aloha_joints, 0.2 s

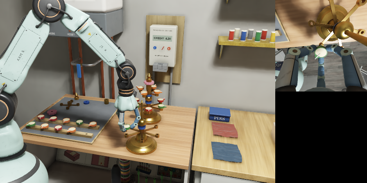R joints 57 22 112 12 42 61, 234 -375 122, 1 1 -100, -60 -80 -1, 30, tips 0 -23 146, 19 11 146, -20 11 146. Torso joints 252. Base. Camera -695 -660 676, 90 23 -38, 25 -97 0
[0.988, 0.389, 1.954, 0.214, 0.725, 1.069, 0.21, 0.000, -0.023, 0.146, 0.019, 0.011, 0.146, -0.020, 0.011, 0.146, 0.252, 0.000, 0.000, 0.000]

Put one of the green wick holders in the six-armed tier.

[0.985, 0.418, 1.959, 0.222, 0.696, 1.060, 0.10, 0.000, -0.011, 0.141, 0.005, 0.003, 0.139, -0.005, 0.003, 0.138, 0.252, 0.000, 0.000, 0.000]
